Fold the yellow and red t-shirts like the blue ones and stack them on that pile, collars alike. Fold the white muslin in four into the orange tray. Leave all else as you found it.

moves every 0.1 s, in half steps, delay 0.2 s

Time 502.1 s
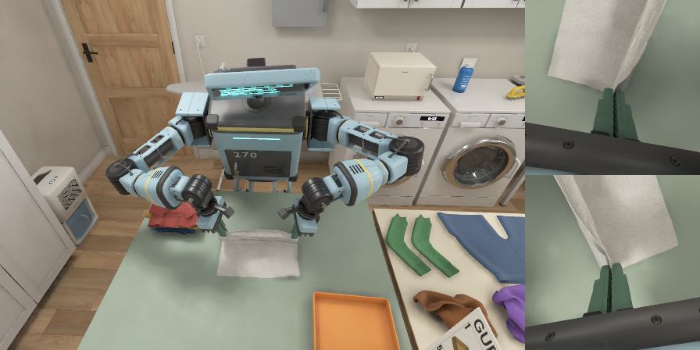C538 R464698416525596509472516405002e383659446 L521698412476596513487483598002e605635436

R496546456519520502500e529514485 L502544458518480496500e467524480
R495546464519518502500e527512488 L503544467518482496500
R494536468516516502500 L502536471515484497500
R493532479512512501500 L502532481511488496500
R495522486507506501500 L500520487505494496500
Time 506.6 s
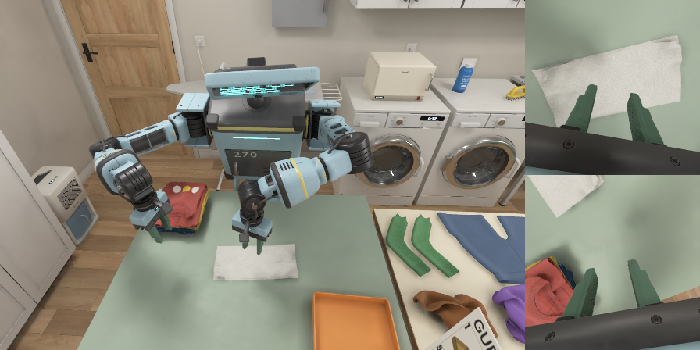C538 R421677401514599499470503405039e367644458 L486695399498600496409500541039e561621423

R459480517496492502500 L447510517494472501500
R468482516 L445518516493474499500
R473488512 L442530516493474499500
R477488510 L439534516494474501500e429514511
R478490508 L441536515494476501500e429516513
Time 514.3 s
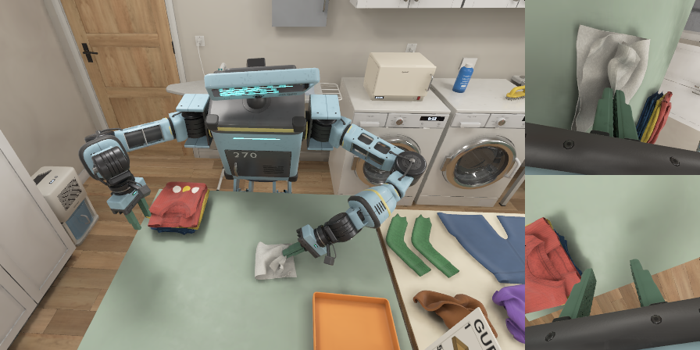C538 R406670408513599497475500403044e359643470 L514712406417556496444417501002e620657450

L498498499500500500510
L494492501
L494492501500500500505
L500494500
L510498500
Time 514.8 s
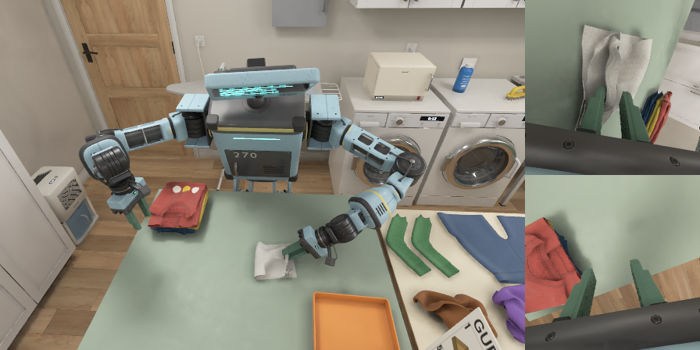C538 R406670408513599497475500403044e359643470 L514713406417556496444417501022e620658451

L524500498
L536500500
L543496500500500497500e520488523
L546492500499500494500e520482523
L542482497500500487500e515470514
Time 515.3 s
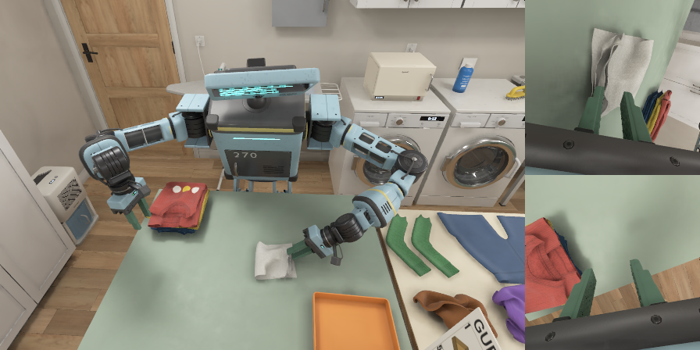C538 R406670408513599497475500403044e359643470 L520712406417556496444417501022e622658454

L534476498501500483500e511466509
L520482497500500487500
hold
hold
L500500500
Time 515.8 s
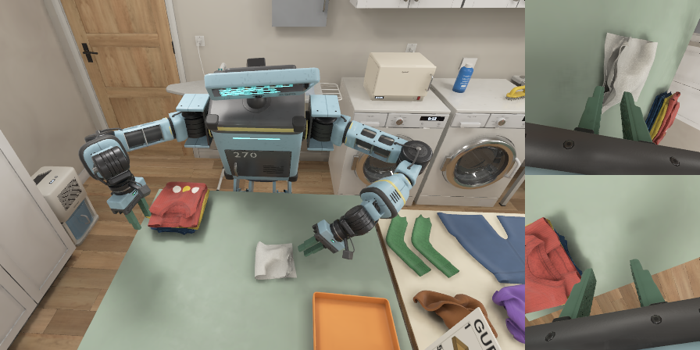C538 R406670408513599497475500403044e359643470 L528708406423564496436423501022e626652458

L498498499500500497506
L495486496499502484500
L489476491499502472504
L483480489500500467500
L482490491500500467504
L481496493500500467500
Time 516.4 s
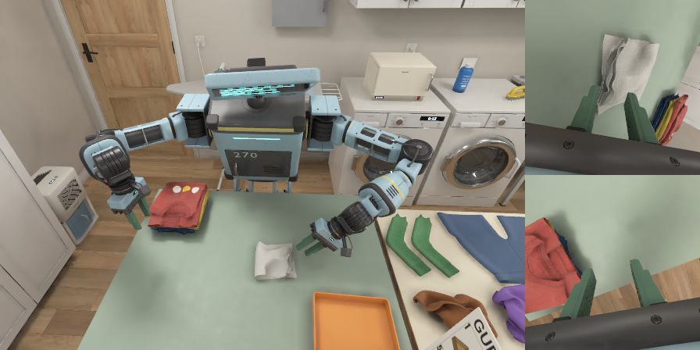C538 R406670408513599497475500403044e359643470 L527705405430572497428430502032e624648455

L481496493500500467504
L481496493499500469500
L481496493499500469505e447462457
L478504493500500467500e435464453
L475510490503500464506e421464449
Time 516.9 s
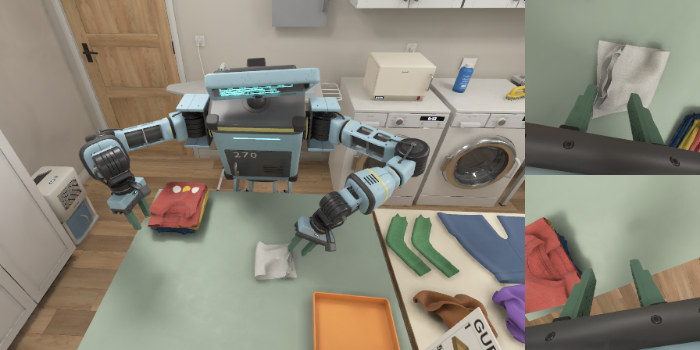C538 R406670408513599497475500403044e359643470 L522704403455589497411455501040e613639442

L475514490501500463500
L476516492501500463500
L482524494503500467500
L488532496504500472500
L494524498501500483500
